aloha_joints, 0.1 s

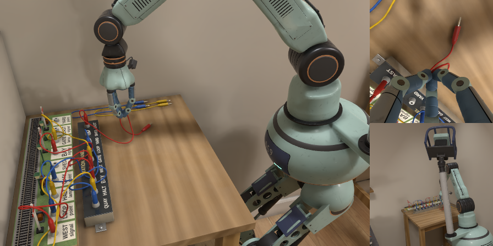R joints 15 25 93 4 51 -128, 487 -130 82, 0 0 -100, -36 93 0, 0, tips 0 -6 148, 6 4 149, -5 3 149. Torso joints 193. Base. Camera 557 744 612, -24 -80 -55, -96 29 0
[0.257, 0.442, 1.628, 0.064, 0.898, -2.235, 0.00, 0.000, -0.006, 0.148, 0.006, 0.004, 0.149, -0.005, 0.003, 0.149, 0.193, 0.000, 0.000, 0.000]

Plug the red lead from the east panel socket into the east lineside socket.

[0.250, 0.491, 1.611, 0.065, 0.856, -2.352, 0.01, 0.000, 0.006, 0.142, -0.010, -0.005, 0.140, 0.010, -0.005, 0.139, 0.193, 0.000, 0.000, 0.000]
